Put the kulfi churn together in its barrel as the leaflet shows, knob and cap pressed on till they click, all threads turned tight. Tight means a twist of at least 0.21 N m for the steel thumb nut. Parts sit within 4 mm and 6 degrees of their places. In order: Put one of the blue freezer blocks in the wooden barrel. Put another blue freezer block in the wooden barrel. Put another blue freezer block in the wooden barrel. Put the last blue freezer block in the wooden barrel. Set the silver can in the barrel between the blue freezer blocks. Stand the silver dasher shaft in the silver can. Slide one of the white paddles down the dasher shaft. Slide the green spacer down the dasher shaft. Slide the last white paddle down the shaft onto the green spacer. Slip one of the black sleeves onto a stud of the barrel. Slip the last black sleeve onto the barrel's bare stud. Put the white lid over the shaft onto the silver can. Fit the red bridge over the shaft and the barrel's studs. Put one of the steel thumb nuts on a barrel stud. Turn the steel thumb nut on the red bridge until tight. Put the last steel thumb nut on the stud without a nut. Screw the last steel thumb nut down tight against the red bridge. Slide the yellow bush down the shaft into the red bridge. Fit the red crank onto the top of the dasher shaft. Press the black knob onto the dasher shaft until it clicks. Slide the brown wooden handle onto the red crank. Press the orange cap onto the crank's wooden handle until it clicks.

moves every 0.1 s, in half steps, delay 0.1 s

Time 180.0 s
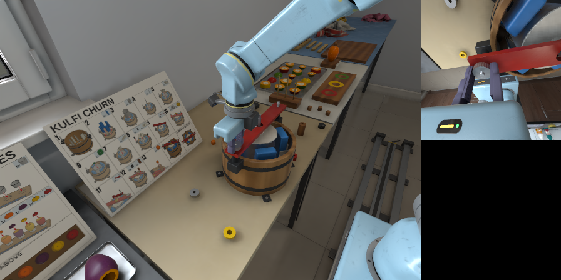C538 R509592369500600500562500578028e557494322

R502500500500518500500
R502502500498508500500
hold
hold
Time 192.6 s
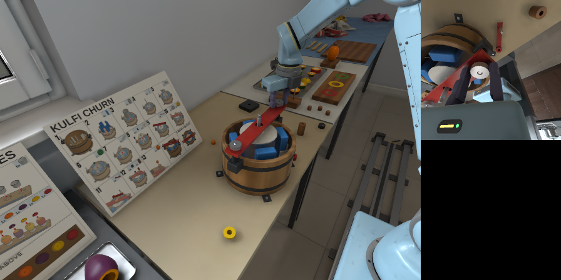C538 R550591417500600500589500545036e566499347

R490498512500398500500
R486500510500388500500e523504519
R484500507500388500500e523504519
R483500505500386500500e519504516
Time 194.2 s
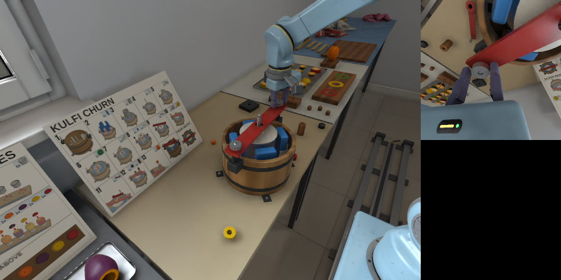C538 R542591412500600501420501440036e583500354

R514500490498394500500
R516500493500394500500e535502507
R517500497500392500500
R518500501500394500500
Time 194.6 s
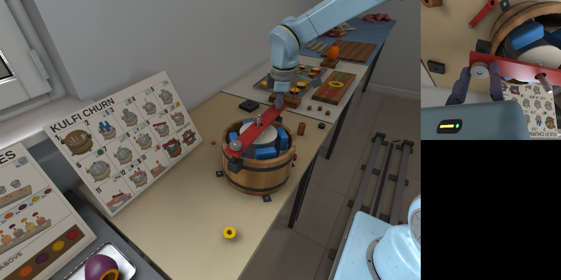C538 R546591410500600500488500401036e589500355

R514500503500396500500
R515500505500398500500
R513500508500398500500
R510500512500398500500e534518523
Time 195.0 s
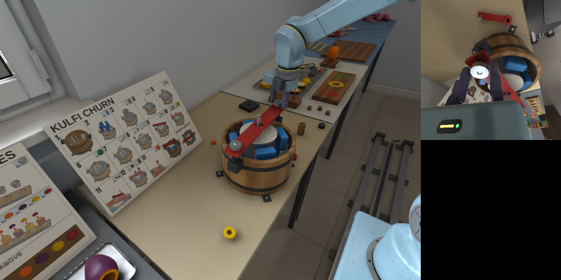C538 R549591411500600501562500422036e596501357

R510500514498398500500
R507500516498402500500
R502500511500418500500
R500500508500442500483
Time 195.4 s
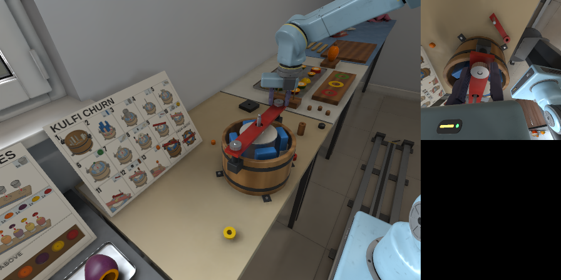C538 R550591414500600500599500485036e603505362

R497500504500470500500
R493500503500492500500
hold
R500500500
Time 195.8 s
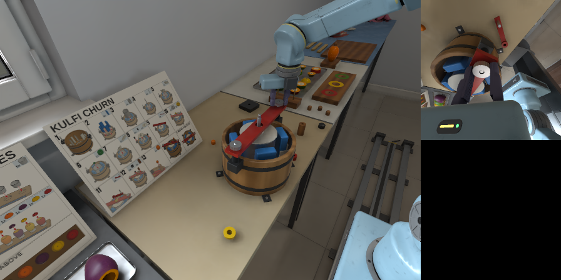C538 R550591415500600500600500505029e604507364

hold
hold
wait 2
R500500498500524500500
R499500494500552500500
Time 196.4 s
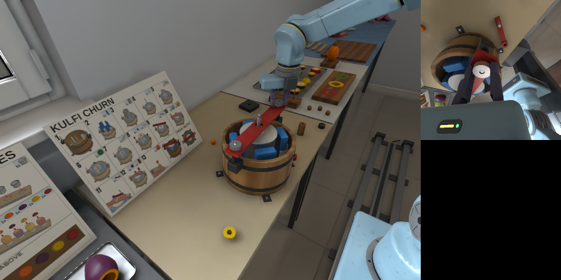C538 R550591415500600500600500505029e604506364

R498500491500576500500
R496500489500596500500e479486482
R494500489500602500500
R492500490500602500500
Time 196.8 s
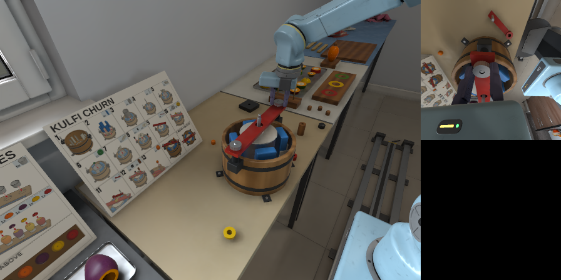C538 R549591413500600500588500452029e600504361

R491500492500604500500
R489500494500606500500
R488502498500604500500
R490502500502604500500
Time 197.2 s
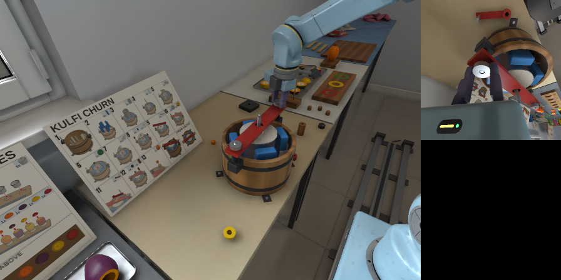C538 R547591412500600500528500404029e593501357

R489502502502606500500e475496493
R489502504500608500500
R491502506500610500500
R492502509500610500500
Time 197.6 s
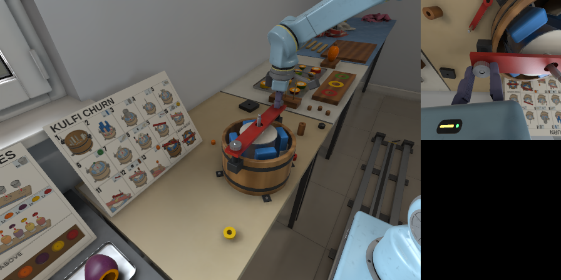C538 R544591412500600500451500413029e587500355

R494502511500610500500
R498502512500610500500
R500502512500610500500
R502502513500610500500e482502501
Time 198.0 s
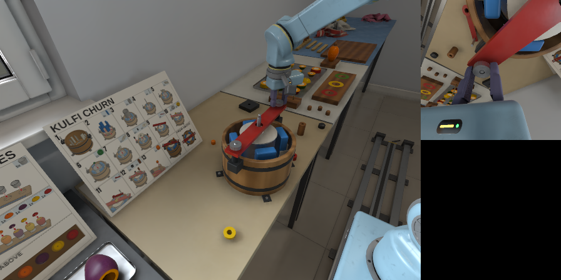C538 R542591414500600500403500478029e581500354

R504502511500610500500
R508502510500610500500
R511502508500612500500
R511502506500614500500
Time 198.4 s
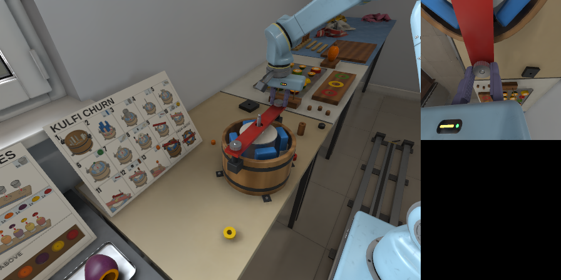C538 R543591417500600501418500557029e576500353

R513502505500616500500
R514502501500614500500
R514502499500614500500e485498491
R513502496500614500500e488498490
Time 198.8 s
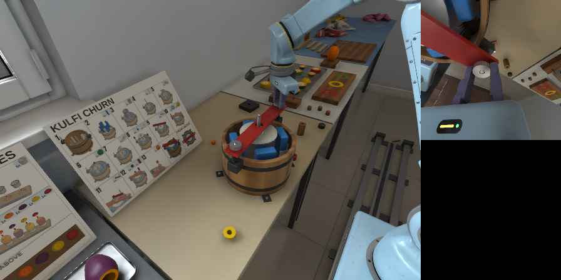C538 R546591419500600500491500600029e571500351

R511502494500612500500
R510502492500610500500
R508502489500608500500
R506502489500596500500
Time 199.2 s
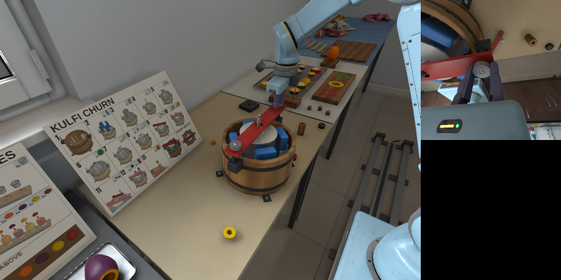C538 R549591418500600500568500573029e568500349

R504502491500572500510
R503502494500546500507
R504502499500520500500
R506500501
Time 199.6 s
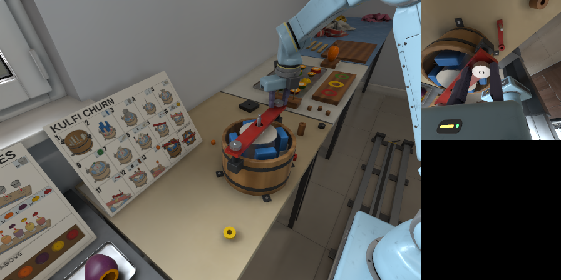C538 R550591416500600500597500525038e564499346

hold
hold
hold
hold
R499500504500476500500
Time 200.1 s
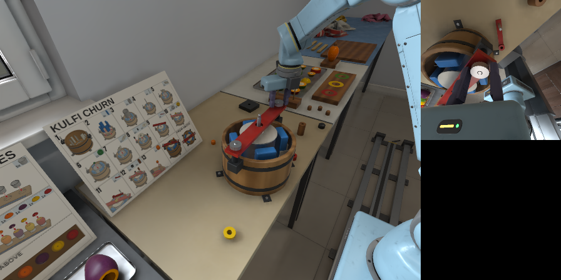C538 R550591416500600500597500523036e564499346

R497500507500448500500
R494500511500420500500e519502516
R492500513500398500500e525504519
R490500512500388500500e523504519
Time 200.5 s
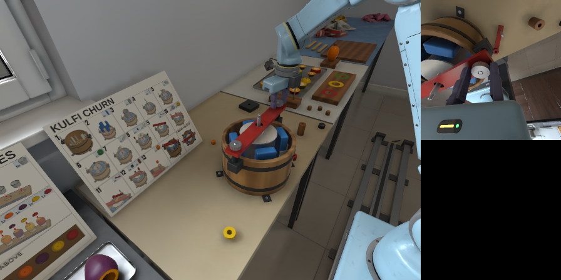C538 R550591418500600500577500564036e567500348

R484500509500388500500
R482500507500386500500
R483500503500386500500
R484500497500386500500
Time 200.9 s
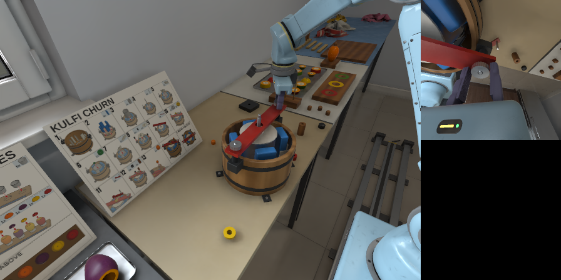C538 R546591419500600500502500600036e571501352

R485500495500388500500
R485500491500386500500e522500510
R486500487500386500500e525500509
R490500486500388500500e521500506
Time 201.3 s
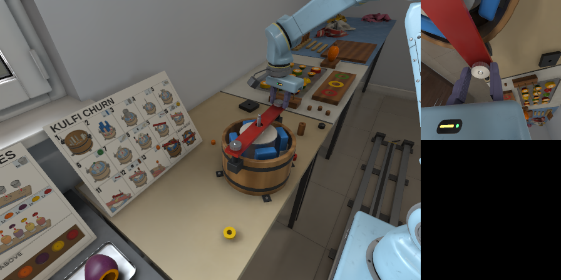C538 R543591418500600500426500567036e575501354

R493502484500386498500e522498504
R497500483500388498500
R501500482500388500500
R503500482498388500500
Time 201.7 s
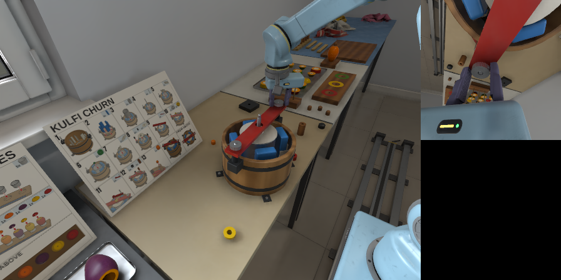C538 R542591415501600501401501488036e580500355

R507500485500390500500
R510500488500392500500
R514500490500392500500
R514500492500394500500e535504507
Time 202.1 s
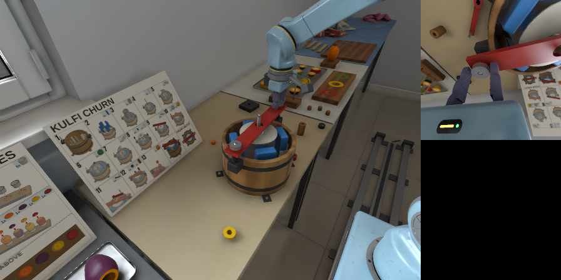C538 R544591411500600500442501418036e585500354

R515500495500392500500
R516500499500394500500
R516500501498396500500
R515500505498396500500
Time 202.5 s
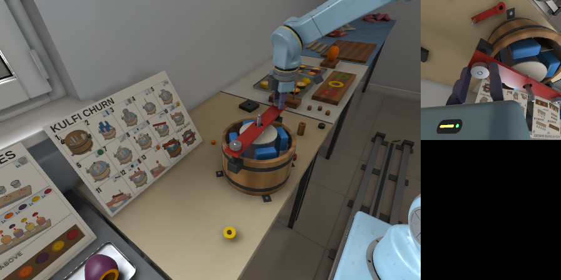C538 R547591411500600501519500402036e592500356

R515500509500396500500
R512500510500400500500e533514518
R510498512500398500500e534516523
R508500514500402500500e530518522
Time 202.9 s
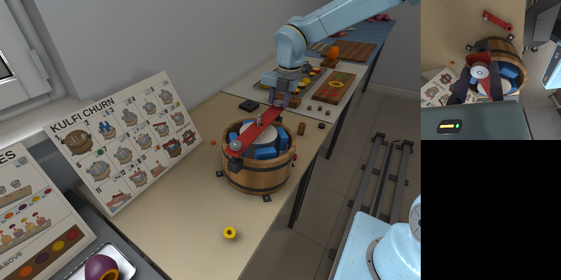C538 R550591412500600500583500444036e599503359

R504500511500418500500
R502500509500440500484
R497500506500470500500
R493502503
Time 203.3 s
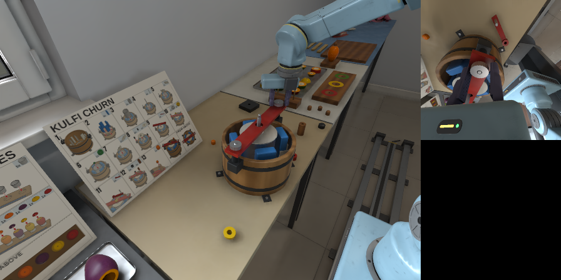C538 R551591415500600501600500495033e604506363

hold
R500500500
hold
hold
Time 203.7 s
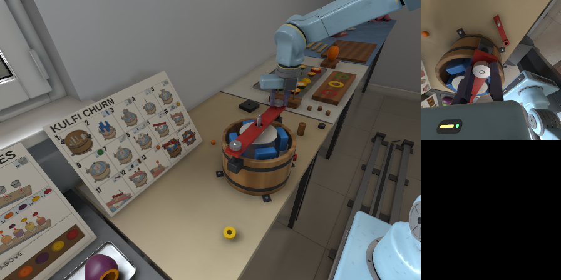C538 R550591415500600501600500496029e604506364

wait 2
R500500498500524500500
R499502494500550500500
R498502491500574500500
R496502489500594500500
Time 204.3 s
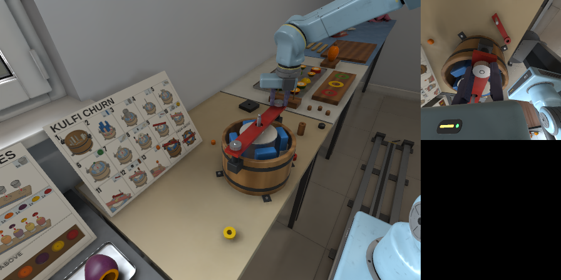C538 R549591414500600501598500478029e602505363

R494502491500604500500
R491502492500608500500e474488485
R489502494500608500500
R489502496500606500500
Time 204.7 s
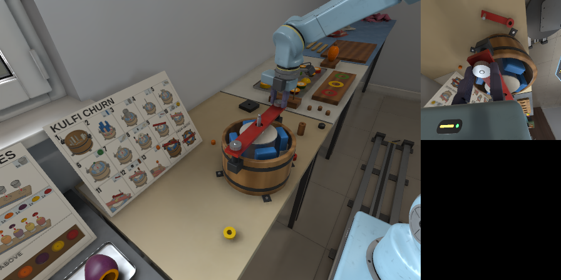C538 R548591412500600500556500417029e596502359

R488502498500610500500
R487502502500608500500
R489502504500608500500
R491502506500606500500
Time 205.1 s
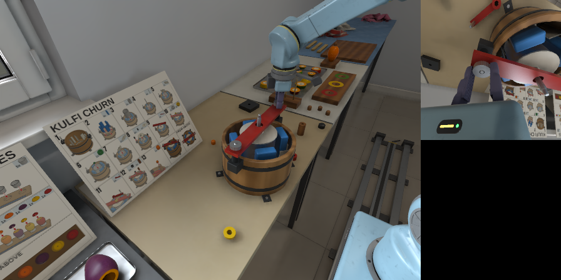C538 R545591412500600500478500402029e589500356

R492502509500608500500e476500498
R494502509500608500500e478502500
R496502511500610500500e476502498
R498502512500612500500e474502497
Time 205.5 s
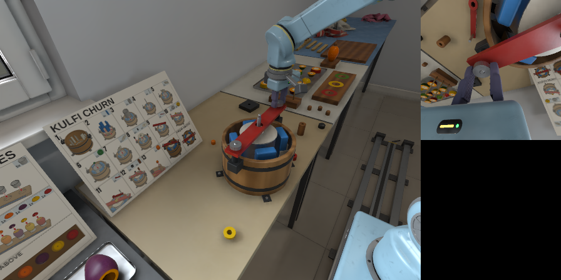C538 R543591413500600500414500448029e584500355

R502502513500612500500e476502498
R504502513500612500500e478500498
R506502511500612500500e478500498
R508502510500612500500e478502496
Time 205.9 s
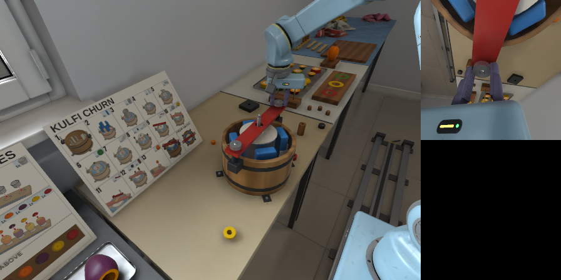C538 R543591416500600500405500530029e578500354

R511502508500614500500e479502494
R513502507500612500500e479500492
R514504503500612500500e481498492
R514504501500614500500e481498490
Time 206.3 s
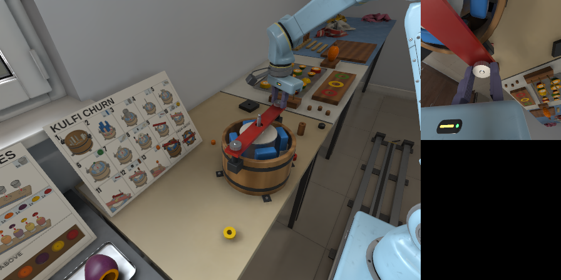C538 R545591418500600500460500592029e574500353

R515504497500612500500e480498488
R513504494500612500500e480498486
R512504492500612500500e480498486
R510504490500614500500e479498484
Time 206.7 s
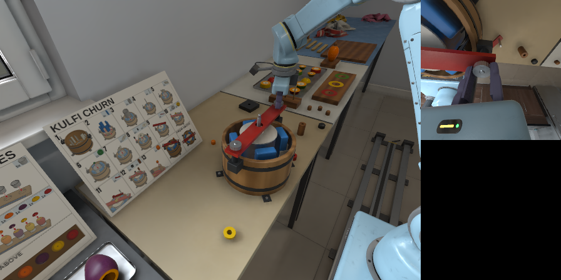C538 R548591418500600501543500590029e569500350

R508504489500604500500e481498484
R504504491500582500500
R503504493498554500510
R505504497498526500507
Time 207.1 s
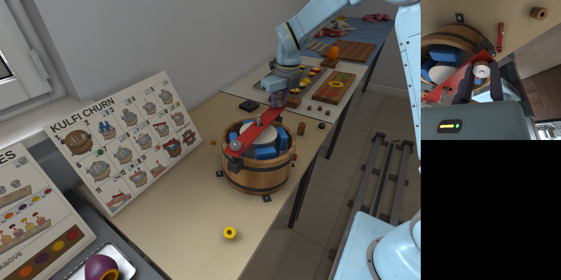C538 R550591416500600501593500536029e565499347

R506502499
hold
hold
hold
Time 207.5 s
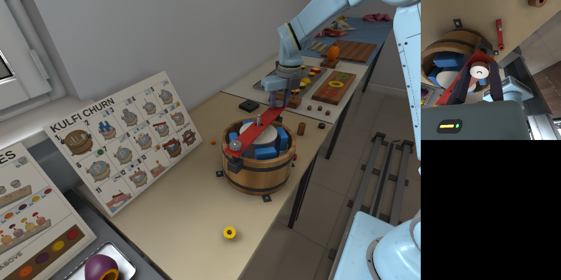C538 R551591416500600500597500525036e565499346

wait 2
R497500504500476500500
R497500507500450500500
R496500511500422500500
R492500513500402500500
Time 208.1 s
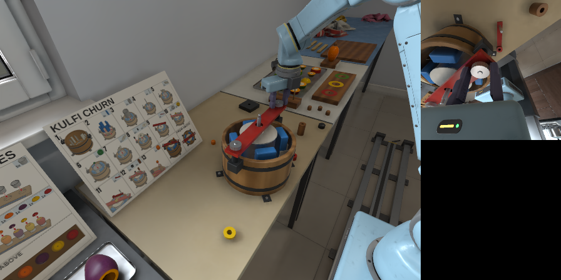C538 R550591417500600500591500542036e566500347

R488500512500390500500
R486500510500390500500e523504519
R484500507500390500500e523504517
R483500503500390500500e520504514
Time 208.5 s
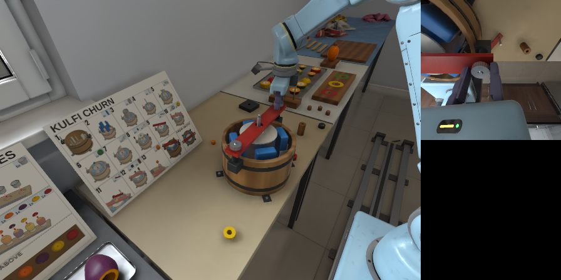C538 R548591419501600500534500594036e570500351

R482500499500392500500
R485500495500390500500
R485500491500388500500
R488500490500390500500
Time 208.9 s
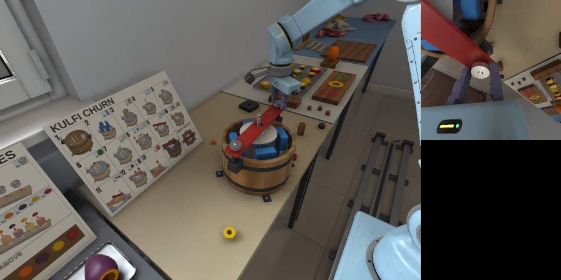C538 R544591419500600501453500588036e574501353

R490500488500392500500
R493500484498390500500
R497500483500390500500e528498505
R501500484500390500500e530496504
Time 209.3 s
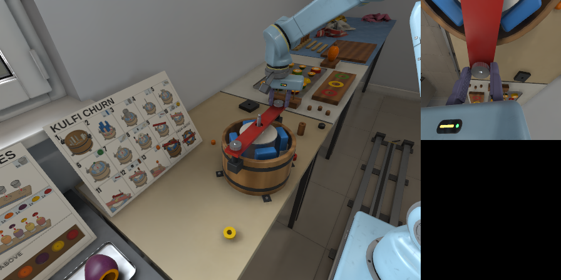C538 R542591416500600500403500524036e578501354

R503500482500390500500e526498503
R505500485500390500500e526498501
R508500487500392500500e528498501
R512500488500394500500e528500503
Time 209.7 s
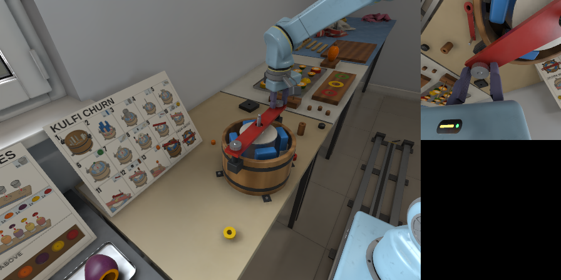C538 R542591413500600500417500444036e584500355

R514500490500396500500e530500504
R515500495500396500500e531502506
R514500499500396500500e531504508
R516500501500396500500e531506510
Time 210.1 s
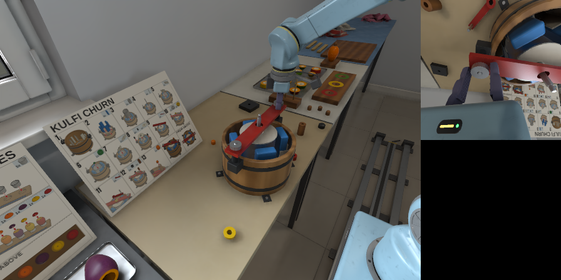C538 R545591411500600500483500401036e590500356

R518500503500394500500e532508512
R515500507500394500500e534512514
R513500508500394500500e533514518
R512500512500396500500
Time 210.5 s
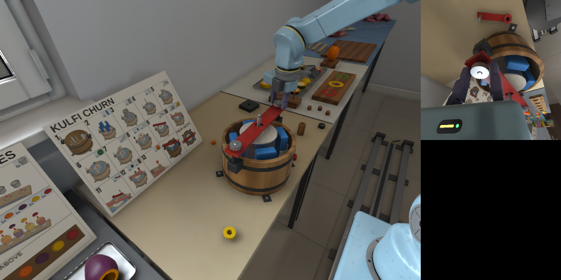C538 R549591411500600500559500419036e597502358

R508500514500406500500
R504500511500426500500
R501500506500452500483
R497500504500480500500
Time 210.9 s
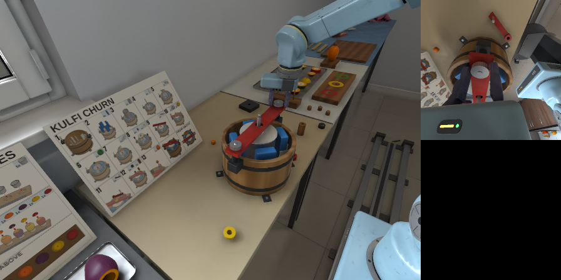C538 R550591414500600500597500475036e603505362

R495500503
R498500500
hold
hold
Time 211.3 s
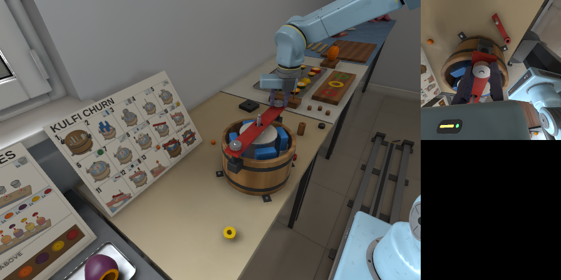C538 R550591414500600501599500484029e603506363

hold
hold
R500500498500522500500
R499500494500550500500
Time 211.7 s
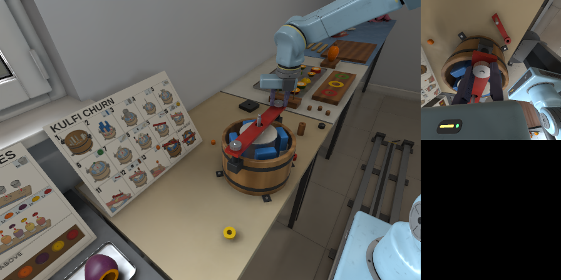C538 R550591414500600501598500482029e603506363

R498500491500576500500
R494500491500596500500e477488483
R492502490500606500500
R491502492500604500500
